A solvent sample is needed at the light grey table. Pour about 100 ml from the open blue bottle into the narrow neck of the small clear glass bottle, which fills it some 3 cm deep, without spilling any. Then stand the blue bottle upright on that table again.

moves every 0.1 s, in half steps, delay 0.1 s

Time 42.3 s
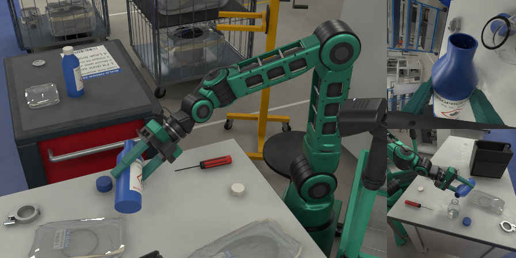C536 R451708476429548449541588525063e596633524

R503494505486500500500
R503492501490500499500
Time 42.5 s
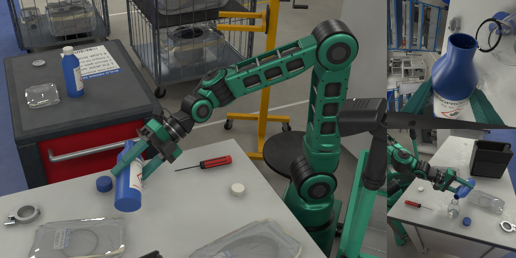C536 R451707477429545446541589520063e595633524

R502490499493500500500
R502490496491500501500
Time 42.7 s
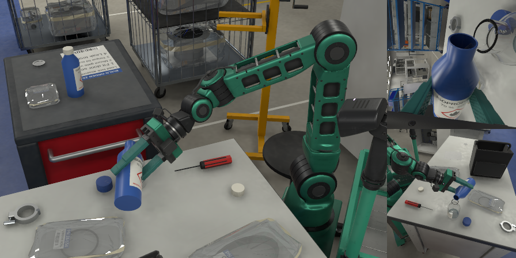C536 R450707477429544446542589518063e595633524

R503490498491500501500
R503490498493500500500
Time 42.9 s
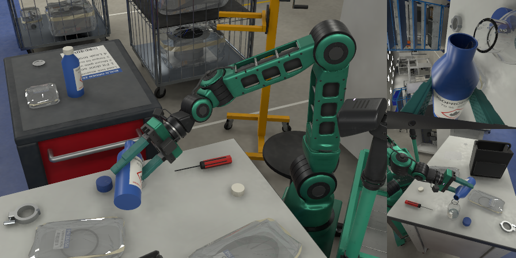C536 R450706477429542444541590515063e594633524

hold
hold
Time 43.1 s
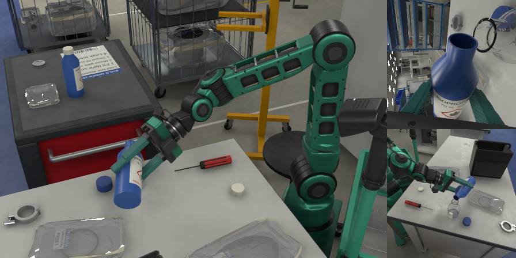C536 R450706477429541443542590513063e594633524

hold
hold
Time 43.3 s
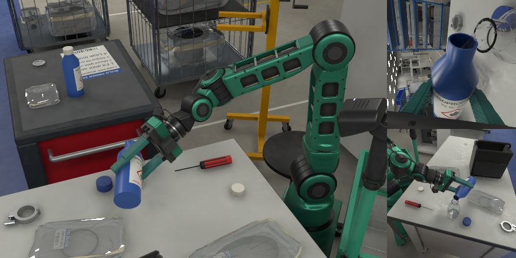C536 R450706477429541443542590513063e594633524

hold
hold
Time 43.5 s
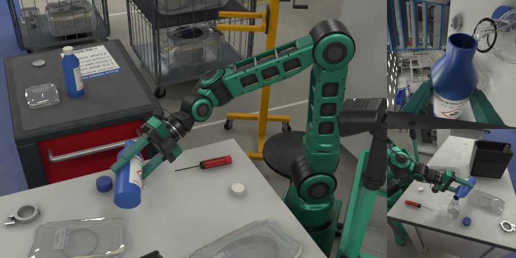C536 R450706477429541443542590513063e594633524

hold
hold
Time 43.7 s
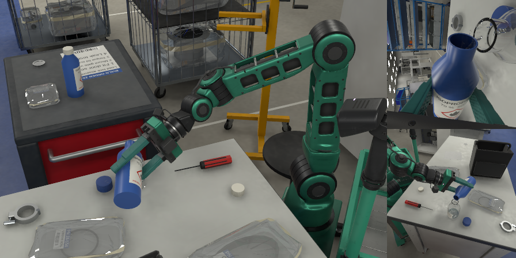C536 R450706477429541443542590513063e594633524

hold
hold
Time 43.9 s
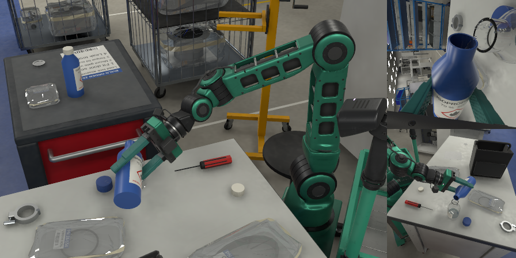C536 R450706477429541443542590513063e594633524

hold
hold
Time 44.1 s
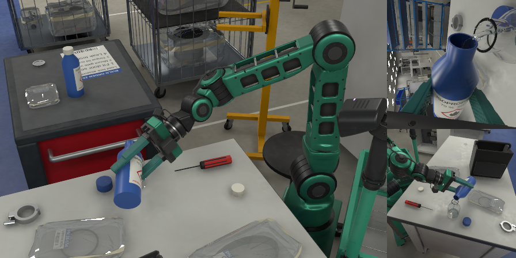C536 R450706477429541443542590513063e594633524

hold
hold
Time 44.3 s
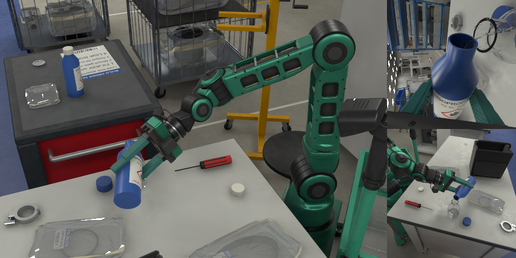C536 R450706477429541443542590513063e594633524

hold
hold
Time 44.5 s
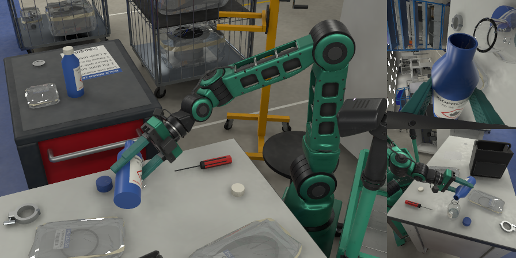C536 R450706477429541443542590513063e594633524

R502500499504500499500
R502504499510500501500
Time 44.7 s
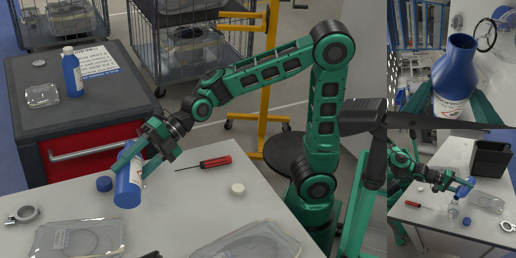C536 R450706477429542444542590515063e594633524

R503504493520500501500
R504502488528500503500
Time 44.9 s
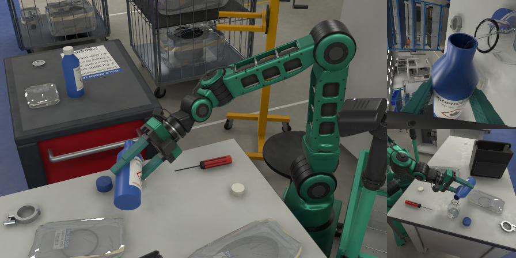C536 R450707476429546447541589521063e595633524

R506494479534500501500
R505486475537500502500
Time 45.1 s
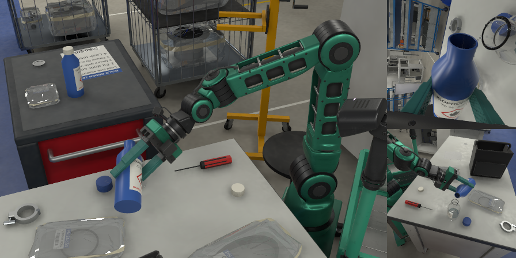C536 R450707475428550451540587530063e596633524

R505480475538500503500
R504478478536498507500
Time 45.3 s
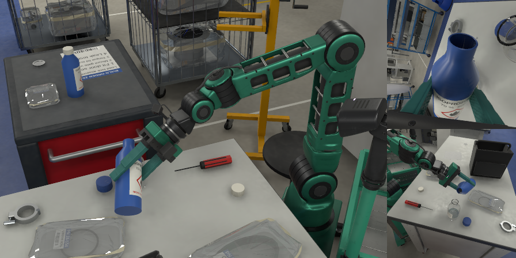C536 R451706472428556459540582542063e599633524

R506478479536496510500
R509480482536496510500
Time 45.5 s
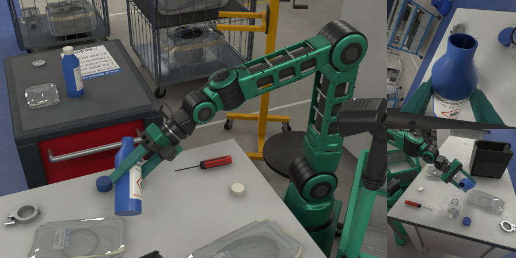C536 R451703470427560468536575556063e600633523

R511480483537494509500
R511482488536494507500
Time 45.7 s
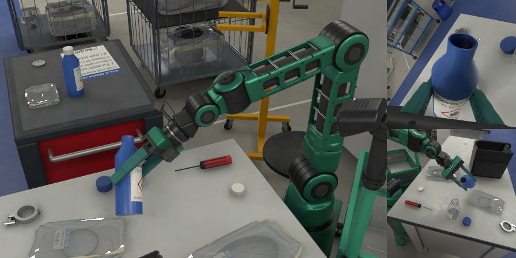C536 R452702468425561475532567567063e601633523

R512484492536494507500
R514488496536494507500
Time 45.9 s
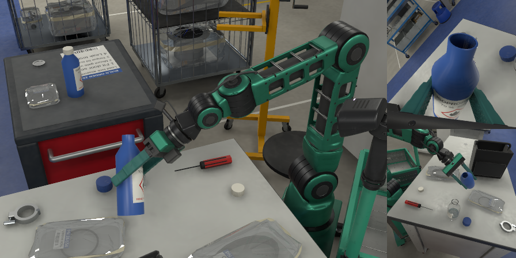C536 R453700468424562482529558577063e601633522

R514490500536492507500
R516492502536492507500
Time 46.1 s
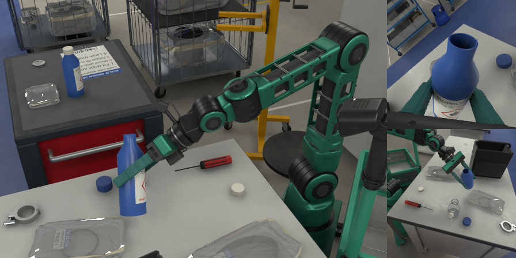C536 R454699468423562488525547585063e600633521

R517496503536492507500
R517504503536492507500
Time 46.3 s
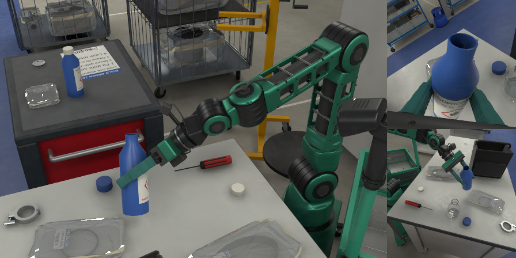C536 R456699468421561494521536591063e600633521

R516512506537492504500
R516520509537492504500
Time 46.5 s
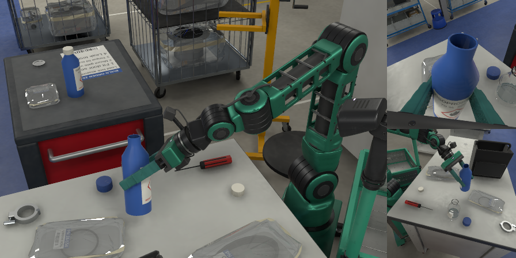C536 R457700469420560498518526595063e600633520

R516536509538492503500
R513550506533492502500
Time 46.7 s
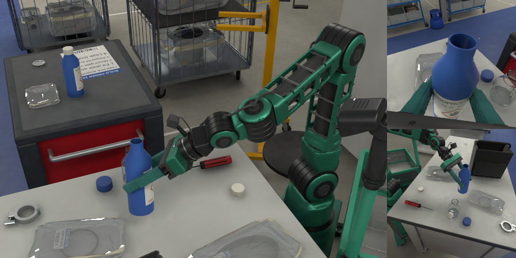C536 R459704471419558506514509599063e597633519

R508558502520494501500
R506556501507498500500
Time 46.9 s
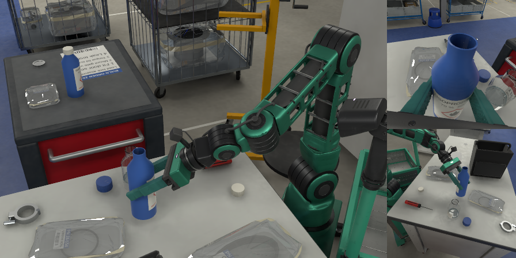C536 R459711471418557509511501599063e594633517

R506544498
R506530498
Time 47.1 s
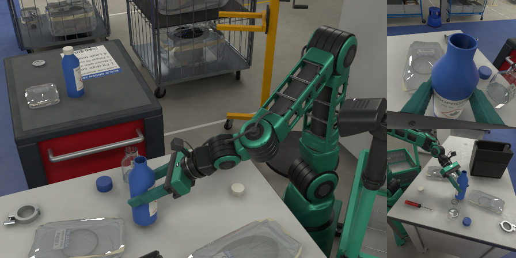C536 R459716471418557509511500599063e591633516

R503518498
R503510498
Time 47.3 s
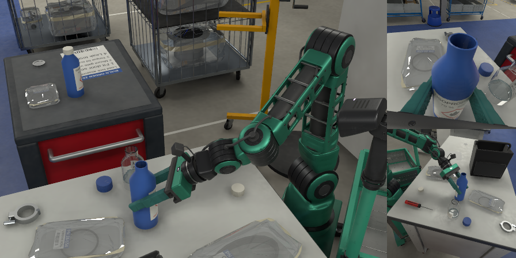C536 R460718471418557509511500599063e591633516

hold
R503500498
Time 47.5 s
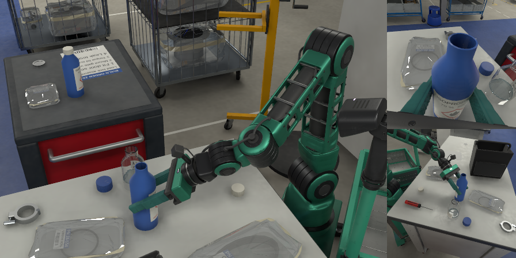C536 R460719471418557509511500599063e590633516

hold
hold
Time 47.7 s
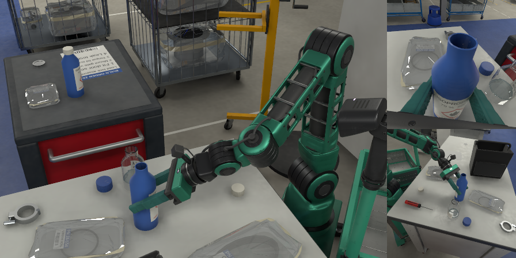C536 R460719471418557509511500599063e590633516

R502496499
hold
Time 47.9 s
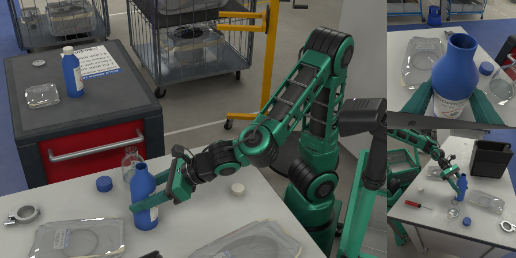C536 R460719471418557509511500599063e590633516

hold
hold
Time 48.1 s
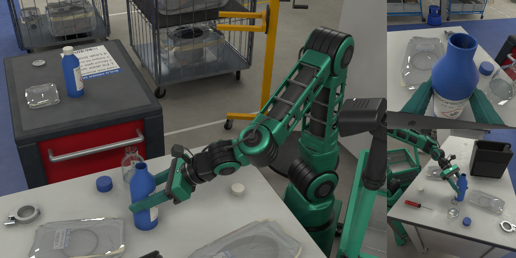C536 R460719471419557509511500599063e590633516

R503498498501500502527
hold
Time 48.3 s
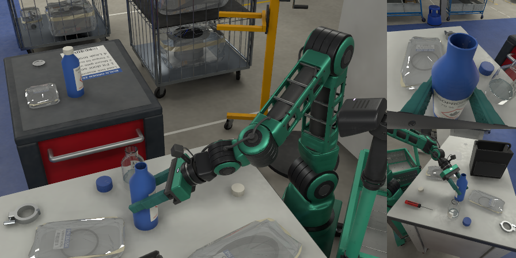C536 R460719471418557509511500599063e590633516

R503498498500500500500
hold
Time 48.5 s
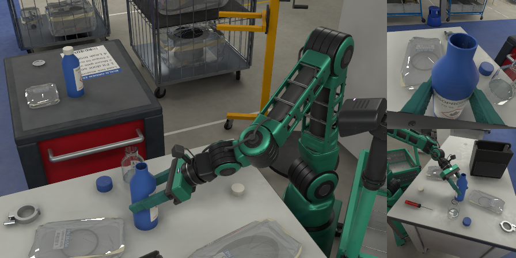C536 R460719471418557509511500599063e590633516

hold
hold
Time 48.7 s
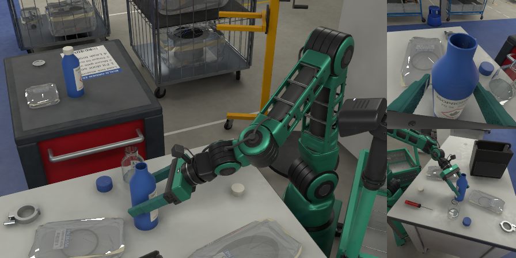C536 R460719471418557509511500599090e590633516

R502498499500500500522
R506498498
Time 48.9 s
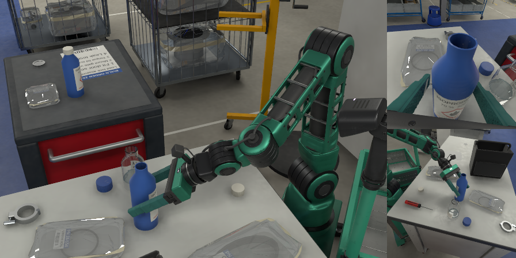C536 R460719471418557509511500599105e590633516

R511496498
R524484493
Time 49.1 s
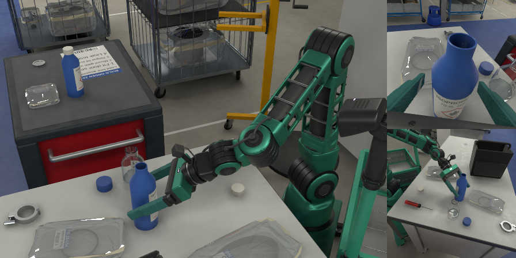C536 R460719471418557509511500599112e591633516

R539472493
R557456491
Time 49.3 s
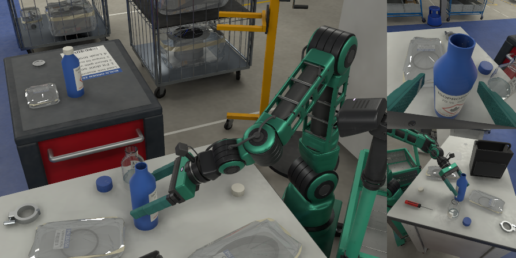C536 R463717471418557509511500599112e592633517

R570440489
R574428489
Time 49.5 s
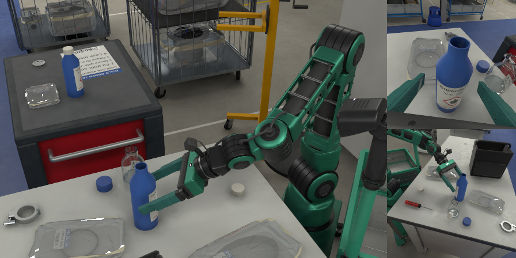C536 R472710470418557509511500599112e602633520

R569426492
R559426492
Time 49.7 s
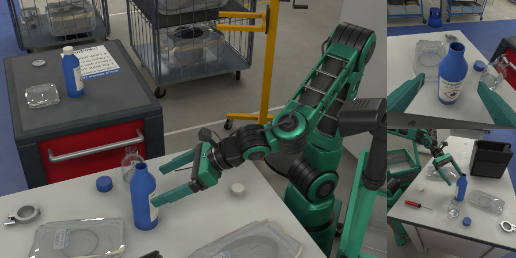C536 R479702469418557509511500599112e610633523

R550430493
R534442494
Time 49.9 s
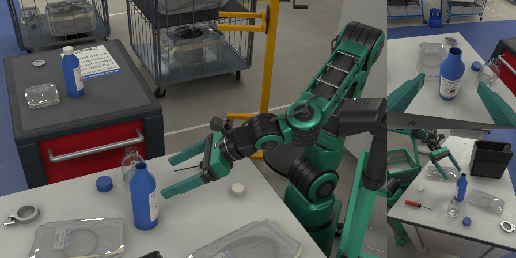C536 R484694469418557509511500599112e615634525

R521460496
R509480496
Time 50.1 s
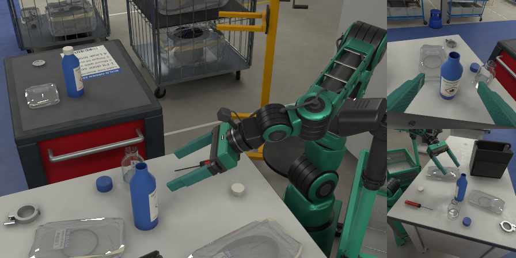C536 R487690468418557509511500599112e617634526

hold
hold
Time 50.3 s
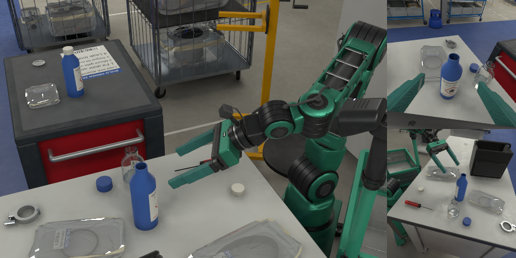C536 R487689468418557509511500599112e617634526

hold
hold
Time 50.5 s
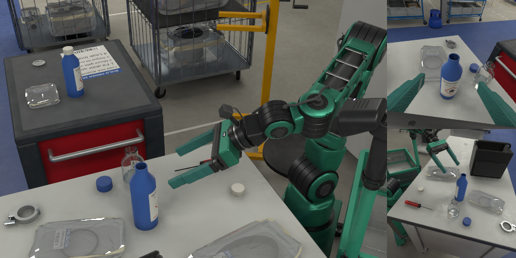C536 R487689468418557509511500599112e617634526

hold
R502500499
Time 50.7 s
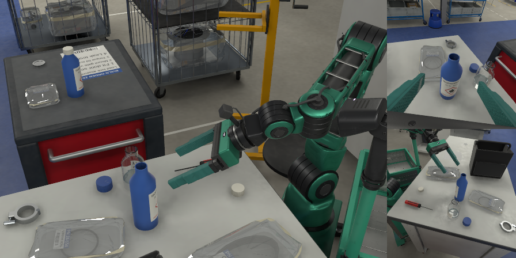C536 R487689468418557509511500599112e617634526

hold
hold
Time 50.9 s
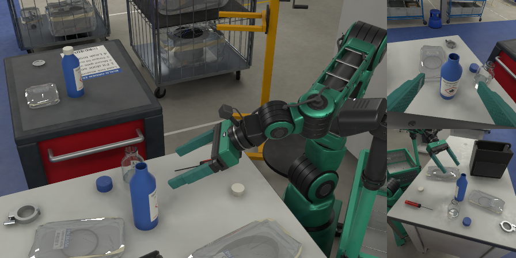C536 R487689468418557509511500599112e617634526

hold
hold
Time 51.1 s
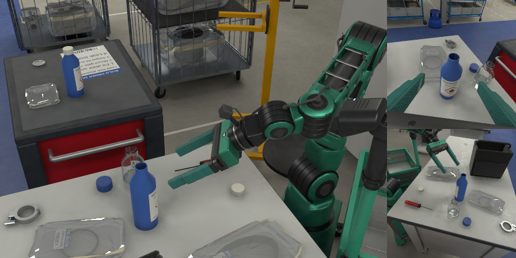C536 R487689468418557509511500599112e617634526

hold
hold
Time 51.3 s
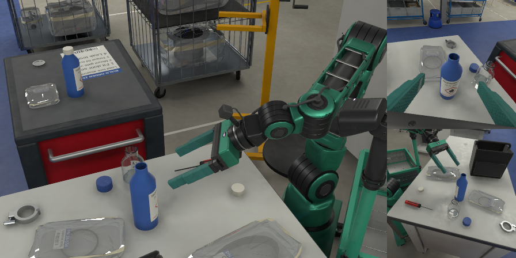C536 R487689468418557509511500599112e617634526

hold
hold
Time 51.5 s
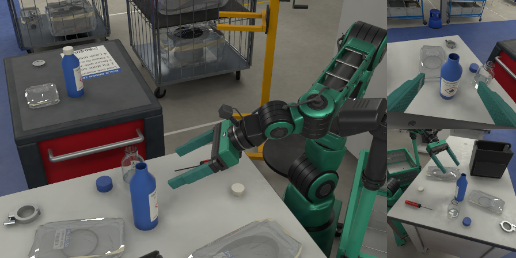C536 R487689468418557509511500599112e617634526

hold
hold
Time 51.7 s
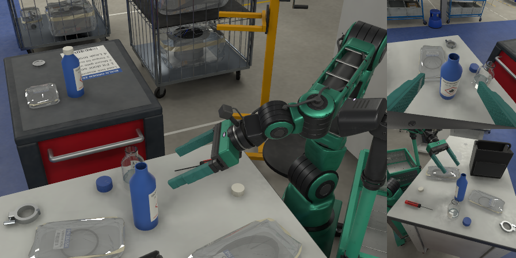C536 R487689468418557509511500599112e617634526

hold
hold
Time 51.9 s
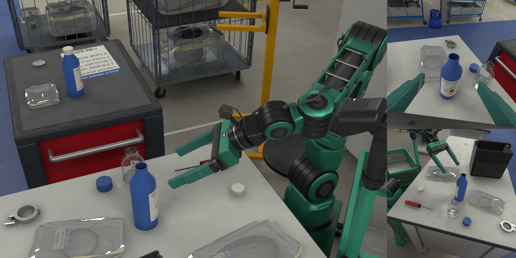C536 R487689468418557509511500599112e617634526

hold
hold
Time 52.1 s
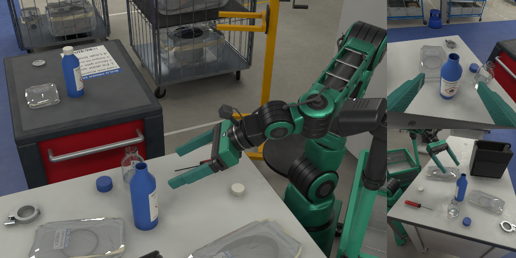C536 R487689468418557509511500599112e617634526

hold
